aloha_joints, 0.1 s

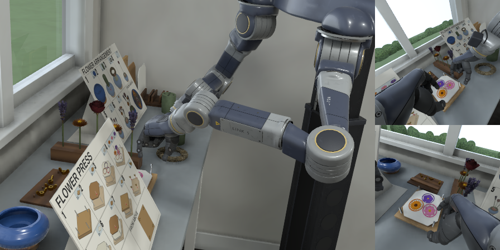R joints 78 34 -122 115 -8 -69 96, 426 -112 86, 21 37 -91, 87 -49 0, 38, tips 15 10 124, 15 83 125, 6 44 74, -10 40 66, -22 39 59. L joints 50 61 -93 99 85 -46 -9, 448 23 175, -14 -33 -93, -60 78 -19, 18, tips 15 -23 125, 15 -70 126, 6 -44 74, -10 -40 66, -22 -39 60. Torso joints 647. Base. Camera 879 1170 730, -37 -85 -37, -93 36 9
[0.871, 1.071, -1.617, 1.722, 1.490, -0.799, -0.149, 0.19, 0.015, -0.023, 0.125, 0.015, -0.070, 0.126, 0.006, -0.044, 0.074, -0.010, -0.040, 0.066, -0.022, -0.039, 0.060, 1.358, 0.592, -2.137, 2.015, -0.134, -1.203, 1.669, 0.40, 0.015, 0.010, 0.124, 0.015, 0.083, 0.125, 0.006, 0.044, 0.074, -0.010, 0.040, 0.066, -0.022, 0.039, 0.059, 0.647, 0.000, 0.000, 0.000]

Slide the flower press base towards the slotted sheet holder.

[0.816, 1.056, -1.655, 1.687, 1.387, -0.745, -0.237, 0.19, 0.015, -0.023, 0.125, 0.014, -0.070, 0.126, 0.006, -0.043, 0.075, -0.010, -0.040, 0.066, -0.021, -0.039, 0.060, 1.358, 0.592, -2.137, 2.017, -0.134, -1.204, 1.668, 0.40, 0.015, 0.010, 0.124, 0.015, 0.083, 0.125, 0.006, 0.044, 0.074, -0.010, 0.040, 0.066, -0.021, 0.039, 0.059, 0.647, 0.000, 0.000, 0.000]
